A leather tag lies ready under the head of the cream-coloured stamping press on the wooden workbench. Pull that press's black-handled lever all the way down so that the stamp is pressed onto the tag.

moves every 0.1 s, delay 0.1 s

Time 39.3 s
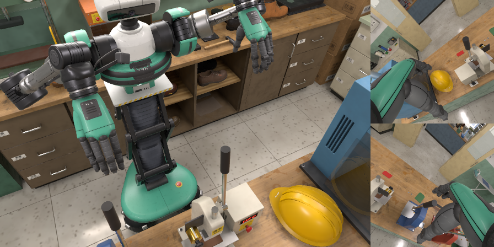C548 R456631345499600500543500410096t515488623i521606624m504606625r487607622l472604602e383631399 L545621421500600500457500590096t515512623i521394624m504394625r487393622l472396602e563620508

hold
Lt507496501i500497499m500499500
Lt537473501i501491496m500491499r500496499
Lt558443487i503475486m500478495r498487495l497496497
Lt552417467i505469479m500461482r496472485l494491493
Lt512411453i505469475m500464479r496469480l490484486
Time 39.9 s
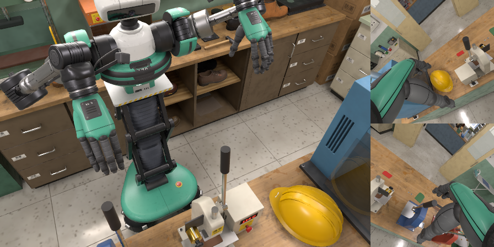C548 R456631345499600500543500410096t515488623i521606624m504606625r487607622l472604602e383631399 L545621421500600500457500590090t550490624i522386621m504384624r487389620l471395602e563620508

Lt487436463i503483483m500480487l491484485
Li501494493m501491492r498488489l493487486
Lm501496496l497494493
Lt491495499i500500499l498496495
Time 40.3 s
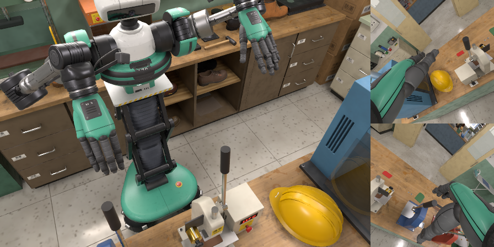C548 R456631345499600500543500410096t515488623i521606624m504606625r487607622l472604602e383631399 L545621421500600500457500590032t564401577i526358599m504350606r483358600l462381590e563620508

L497503499498500499500i500499499m500498498r500499499l499498497
L494508496494499496500t496498500i500499499
L489516491490497493500t499499498l499498497
L485524487487496491500t500499499i500498498
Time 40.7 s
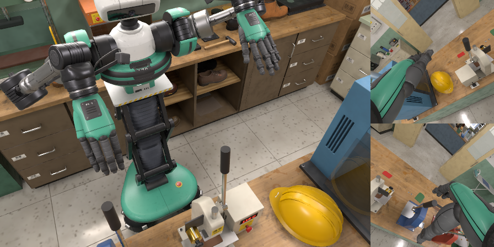C548 R456631345499600500543500410096t515488623i521606624m504606625r487607622l472604602e383631399 L544623420502600496457505590029t556397576i526359601m505347602r482355598l461379588e564621509

L481532483485496490500i501497496l500498497
L480538481484497489500l500498497
L479543479484497489500i500499499
L479545477484497490500i500498498e501507486
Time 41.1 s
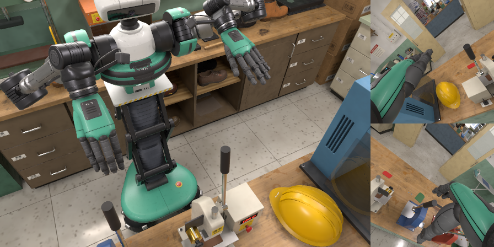C548 R456631345499600500543500410096t515488623i521606624m504606625r487607622l472604602e383631399 L537635413517596477454529584029t556396575i527358599m505347602r482355598l461379588e566626510

L479546476485497490500i500499499e499506477
L481547476485497490500i500499498e497507470
L482548475485497491500i500499498
L482548475486497491500i500499499
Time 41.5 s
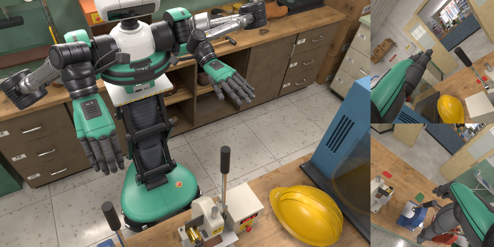C548 R456631345499600500543500410096t515488623i521606624m504606625r487607622l472604602e383631399 L530651404529587460456549575029t556396575i527357598m505347602r482355598l461379588e565629501

L483548474486497491500i500500499
L485548473486497491500e482519449
L486547472486497491500i500499498e478522450
L487546471486497490500e475527452
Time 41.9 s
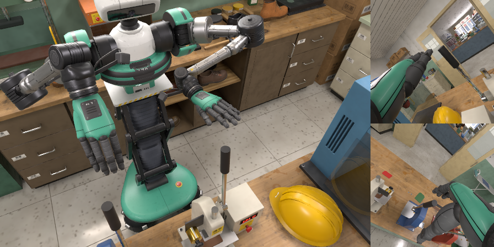C548 R456631345499600500543500410096t515488623i521606624m504606625r487607622l472604602e383631399 L523673391543571444461570559029t556396575i526358599m505347602r482355598l461379588e561636482

L489544471487497491500e473531457
L493538473488497492500e473529464
L496531475489498493500
R500499501 L499523478490498494500
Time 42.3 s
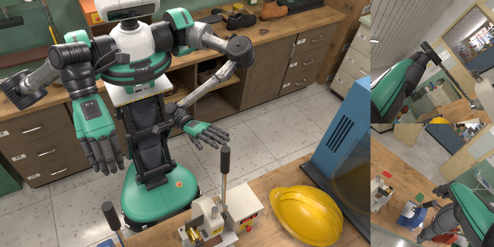C548 R456631345499600500543500410096t515488623i521606624m504606625r487607622l472604602e383631399 L519690379553554435468584543030t556396575i527357597m505347602r482355598l461379588e549647464

L502515482493499495500
L504509486495499496500
L503504491497500498500
hold
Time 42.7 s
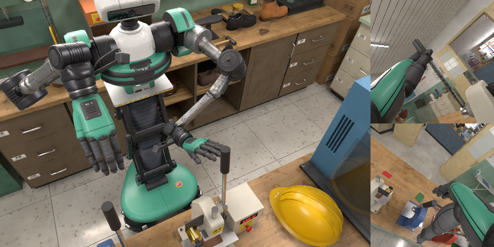C548 R456631345499600500543500410096t515488623i521606624m504606625r487607622l472604602e383631399 L519697372558543431473590534030t556396575i527357597m505347602r482355598l461379588e542655458

hold
L501499499
L503498494501501501500
L506496488502502502500e503493502
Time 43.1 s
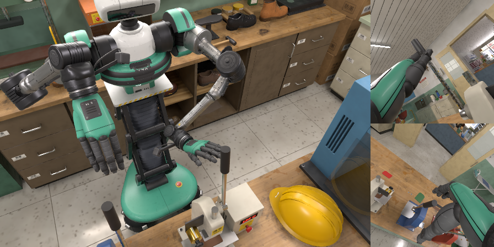C548 R456631345499600500543500410096t515488623i521606624m504606625r487607622l472604602e383631399 L520697370558541430474591532030t556396575i527357597m505347602r482355598l461379588e542656458

L509494482504503503500e503490502
L512494477506504504500e505488504
L517494470508506505500e506488505
L519498465509508506500m503501502e506490505
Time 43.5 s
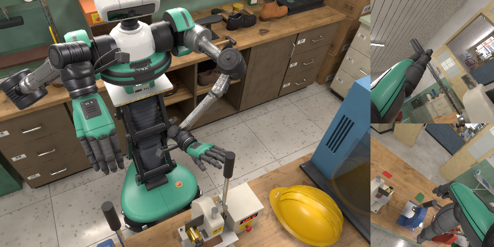C548 R456631345499600500543500410096t515488623i521606624m504606625r487607622l472604602e383631399 L523695363554546430472589537030t556396575i527357597m502346601r482355598l461379588e543653458

L522503459511509507500m504502502e503494502
Re502503499 L524509456513509508500m505502502e501498500
L525515457514510508500m506503503e497502497
L524521459514511508500e493503495
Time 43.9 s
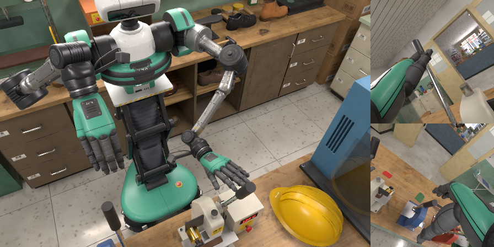C548 R456631346499600500543500410096t515488623i521606624m504606625r487607622l472604602e383632399 L531697348542560432469580551030t556396575i527357597m501345600r482355598l461379588e544651459

L522531463515512507500m507502502e488509491
R500501498 L520535467515511507500m508501501
L516536474514510506500m508503502e483523490
L513534481513509504500i499501502m509502500
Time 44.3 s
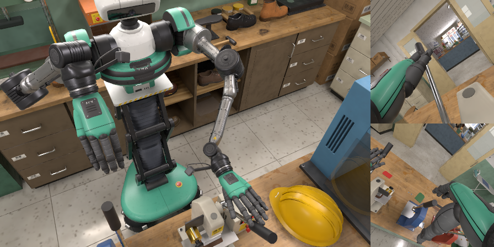C548 R456631346499600499543500410096t515488623i521606624m504606625r487607622l472604602e383632399 L541707333527575439470566569030t556396575i528355595m500346602r482355598l461379588e539655456

L509530487511508503500i499502503m510503501
L506526491509506502500i498503504m510502500
L503522494508505502500i497502503m511503501
L501518495506504501500i496503504m512500498
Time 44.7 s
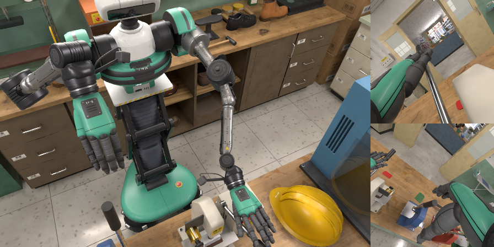C548 R456631346499600499543500410096t515488623i521606624m504606625r487607622l472604602e384632399 L545717328518583447474556578031t556396575i529354593m501346600r482355598l461379588e532663452

L499515497505503501500m512502501
Li494507509m513505506
L497511500i493508511
Lm514507509
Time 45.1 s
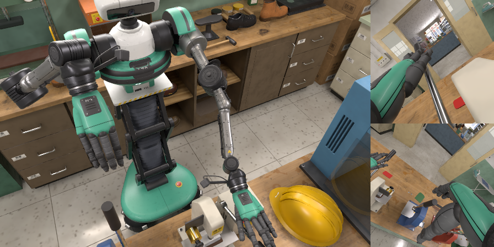C548 R455630347499600499543499410096t515488623i521606624m504606625r487607622l472604602e383632399 L546721327515584447474555580035t556396575i533350588m500342593r482355598l461379588e526667450

Li489510513m515508510
L498511502507503497500i488509512m515508511
L500517501i486512514m516509511
L500520499i485511514m517509511
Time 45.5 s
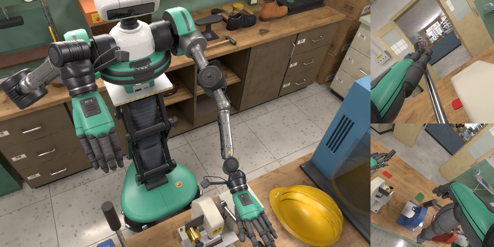C548 R455630346499600499543500410096t515488623i521606624m504606625r487607622l472604602e384632399 L546721326513584447472555579035t556396575i534351589m500342594r482355598l461379588e525668450

L498518499i483512515
Li486519523m518509510
Li485520523
Li484522524
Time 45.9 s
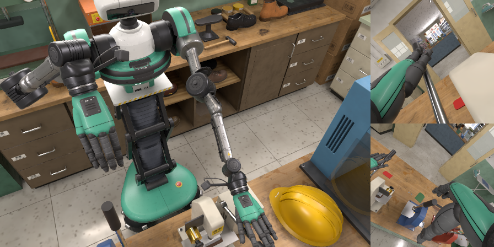C548 R455630347499600499543499410096t515488623i521606624m504606625r487607622l472604602e384632399 L547722325515583446476556579034t556396575i534349585m498345598r482355598l461379588e515674448

L498514501i483523524m521512512
L499515501i482524524m522512512l499498497
L499516501i482524523m524512512
Li481524522m525512511
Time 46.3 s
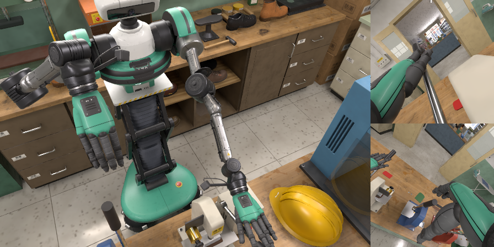C548 R455630347499600499543499410096t515488623i521606624m504606625r487607622l472604602e383632399 L546722325515583446476556579032t556396575i534352590m496346601r482355598l461379587e514674448

Li480525522m526511510
R503502494 Li479524521m527511509
L498519502i479525521m529510508
Li478523520m530510508
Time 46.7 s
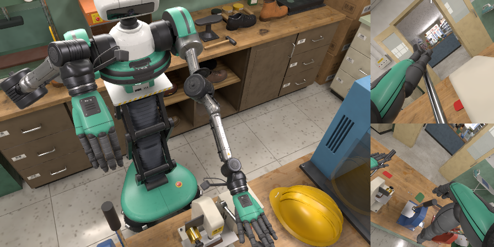C548 R455630347499600499543499410096t515488623i521606624m504606625r487607622l472604602e383632399 L546721325516582446476557579030t556396575i534355593m496348603r482355598l460379588e513675448

Li477523520m531510507
Li476524520r500501500
Li476525520
Li475526520r500499499
Li474526520r500499499
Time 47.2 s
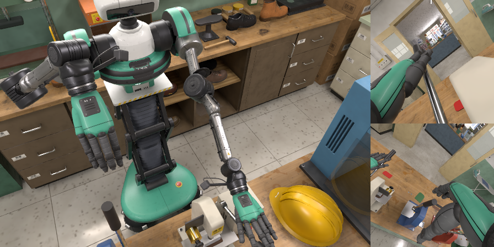C548 R455630347500600499543499410096t515488623i521606624m504606625r487607622l472604602e383632399 L546721325516582446477557579029t556396575i533355594m495349604r482356598l460379588e513675448

Li474526520m531508505
hold
Lm531508504
Lm531507503
Li474527520m531506503
hold
L497524505510499501500
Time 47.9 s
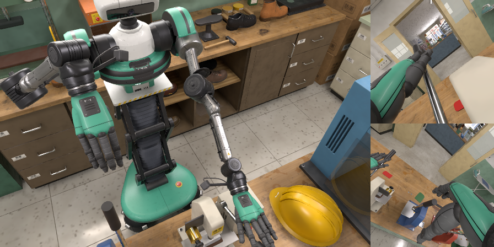C548 R455630347500600499543499410096t515488623i521606624m504606625r487607622l472604602e384632399 L546721325516582446477557579028t556396575i533355595m495351605r482355597l460379587e513675448

L493523507510497501500m531505502e538477505
L490513510507496500500m532505503e555469511
L488495511501496499500m533507506
L488480513497496498500i475517508m536507506
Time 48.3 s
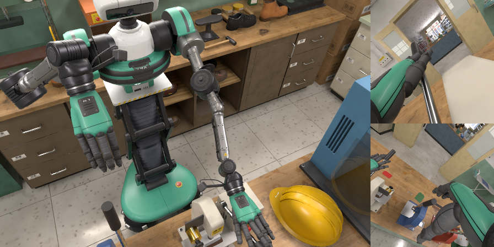C548 R454630346500600499543499410096t515488623i521606624m504606625r487607622l472604602e383631399 L544723326519584449474555580024t556396575i532368607m491346599r480355597l460379587e523669449

L485472518495495496500i481504500m536508507
L481468524493494495500i481500497m536509508
L477469528492494494500i482495495m536509508e522480513
L476473530492494493500i483494493m536510509
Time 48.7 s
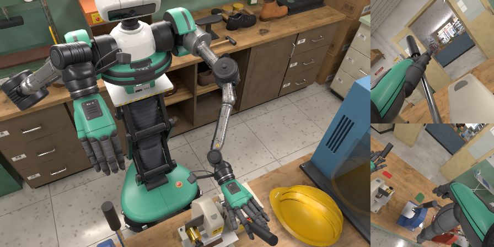C548 R456631345499600500543500410096t515488623i521606624m504606625r487607622l472604602e384631399 L540711333528576442469565569020t556396575i522378615m491345597r480356598l460379587e539661456

L476478532493494493500i483492492m537511510
L475482534493494492500i483491490m538510510
R500502497 L474485536493494491500i484492491e506495504
L473488538493494490500i484491489m538510510e502495501
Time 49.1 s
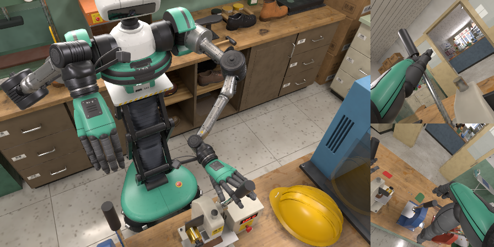C548 R456631346499600500543500410096t515488623i521606624m504606625r487607622l472604602e383631399 L532701347540564435467577555022t556396575i522372612m489346599r479357599l460378587e545658460

L474492538494494491500i485490488r503498498e500499500
L475494535495495491500i486488487r503498498e498502499
L477494530495496491500i486487485l500498497e496502497
L479493529495497492500i485486484m537504502
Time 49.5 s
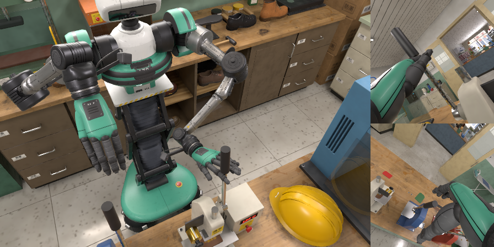C548 R457631345499600500543500410096t515488623i521606624m504606625r487607622l472604602e383631399 L525700361552553433469585543019t556396575i524370610m489354608r478357599l460378587e545659461

R496498504 L482484528i486488484m531498496r502499500
L484475528i486488485m527496492
L485467529497500496500i493492490m522492490r501500500
L491471529i505500501m513491488e509484507
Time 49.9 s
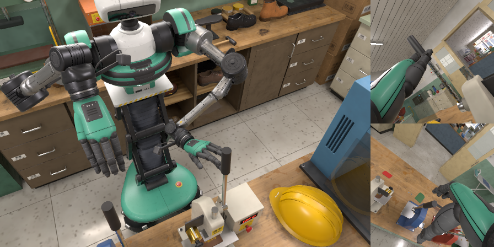C548 R456631345499600500543500410096t515488623i521606624m504606625r487607622l472604602e384631399 L519697372556548433472588539022t556396575i515355593m519364618r482355597l461379587e546659461

L495475525i507503505m494489490e511483509
L498479521i506503505m488490491r500501500e509484508
R501501499 L500483518i503502504m486490492r500497496e508491508
L500485515i503501502e507493507
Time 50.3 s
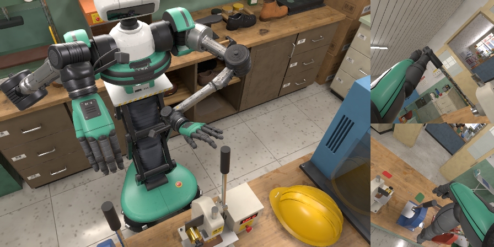C548 R456631345499600500543500410096t515488623i521606624m504606625r487607622l472604602e384631399 L516687382557546432474588539028t555396575i524353591m515354609r483358602l461379587e549653464

L499491510i502503504m493496496e504496504
R499499501 L499496505
hold
Lr500501500
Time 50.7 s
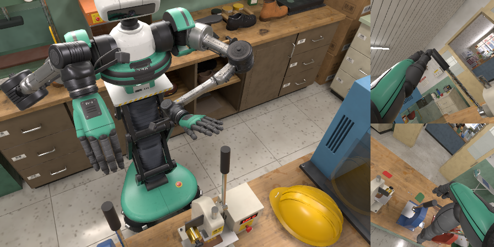C548 R456631346499600500543500410096t515488623i521606624m504606625r487607622l472604602e383632399 L516683386558546432474589538030t555396575i527356596m505348603r483358601l461379587e551651466

R501501499 Lr500497496
hold
hold
hold
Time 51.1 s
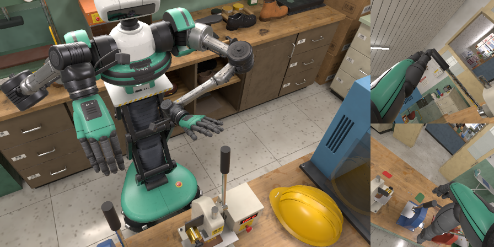C548 R456631345499600500543500410096t515488623i521606624m504606625r487607622l472604602e384632399 L516683386558546433474589538030t555396575i526356596m504347602r483359602l461378587e551651466

hold
hold
hold
hold
